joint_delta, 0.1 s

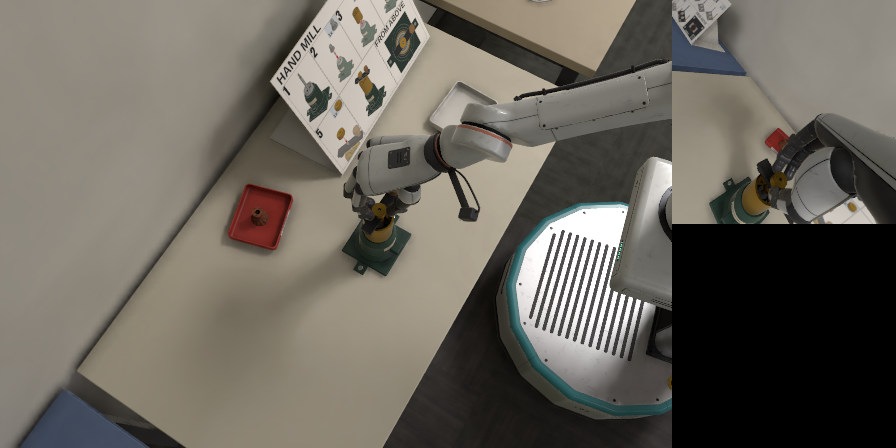R joints -21 12 104 -9 27 0, 662 255 997, 6 6 -100, 95 29 7, 19, tips 21 44 176, 33 85 178, 9 85 177, -14 57 90, -30 56 81. Torso joints 463. Camera 540 695 2119, 16 -32 -94, -93 -36 -3

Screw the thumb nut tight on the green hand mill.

R485499501400509633484t501516495i499492497m500494497r500500496l501501496
